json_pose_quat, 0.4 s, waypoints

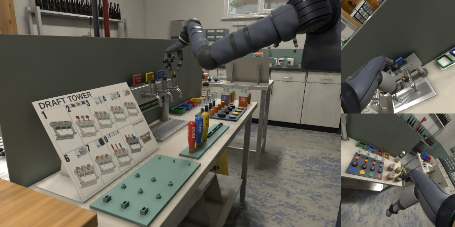R 420 -380 1226, 0 0 -100, 100 0 0, 96, tips 15 -12 123, 21 106 124, 4 106 125, -13 107 122, -28 104 102. L 699 192 1118, 2 -1 -100, -92 -39 -1, 26, tips 15 -26 124, 24 -67 125, 7 -68 126, -10 -40 66, -21 -39 60. Base. Camera -282 1060 1233, 73 -63 -26, -65 -76 0
{"right": {"position": [0.420, -0.380, 1.226], "rotation": [0.000, -0.707, -0.707, 0.000], "gripper": 0.096, "thumb": [0.015, -0.012, 0.123], "index": [0.021, 0.106, 0.124], "middle": [0.004, 0.106, 0.125], "ring": [-0.013, 0.107, 0.122], "little": [-0.028, 0.104, 0.102]}, "left": {"position": [0.699, 0.192, 1.118], "rotation": [0.002, -0.834, 0.552, -0.008], "gripper": 0.026, "thumb": [0.015, -0.026, 0.124], "index": [0.024, -0.067, 0.125], "middle": [0.007, -0.068, 0.126], "ring": [-0.010, -0.040, 0.066], "little": [-0.021, -0.039, 0.060]}, "base": [0.000, 0.000, 0.000]}

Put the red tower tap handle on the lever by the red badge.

{"left": {"rotation": [0.001, -0.833, 0.552, -0.007], "middle": [0.007, -0.067, 0.126]}}
